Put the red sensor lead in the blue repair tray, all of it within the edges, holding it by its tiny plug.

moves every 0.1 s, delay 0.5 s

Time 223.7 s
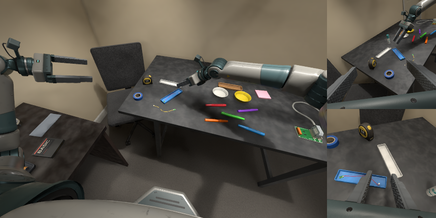C549 R530620407452571552573500568059e622555314 L417577375580537548548509413128e362611282

hold
hold
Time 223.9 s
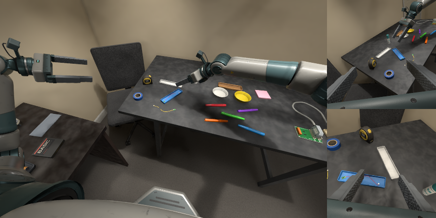C549 R531615406452571552574500568099e623552313 L417577375580537548548509413128e362611282

hold
hold
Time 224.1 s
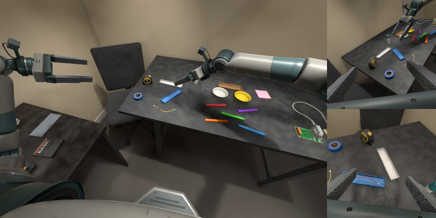C549 R532611406452571552574500568128e625550312 L417577376580537548548509413128e362611282

hold
hold
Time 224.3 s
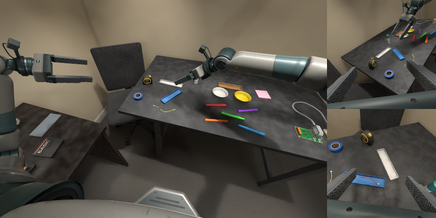C549 R532609405452571552574500568128e625549312 L417577376580537548548509413128e362611282

hold
hold
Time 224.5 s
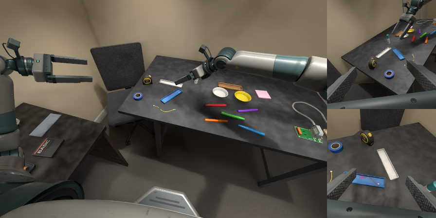C549 R532609405452571552574500568128e625549312 L417577376580537548548509413128e362611282

hold
hold
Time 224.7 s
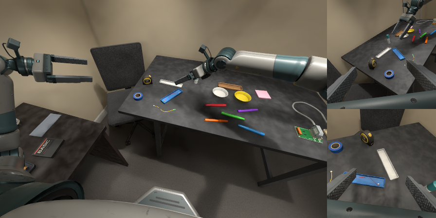C549 R532609405452571552574500568128e625549312 L417577376580537548548509413128e362611282

hold
hold
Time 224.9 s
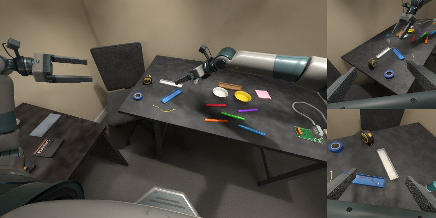C549 R532609405452571552574500568128e625549312 L417577376580537548548509413128e362611282

hold
hold
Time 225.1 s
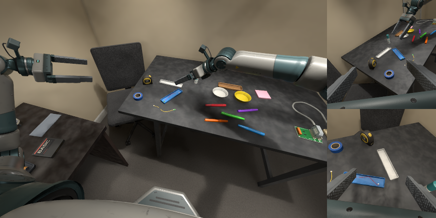C549 R532609405452571552574500568128e625549312 L417577376580537548548509413128e362611282

done
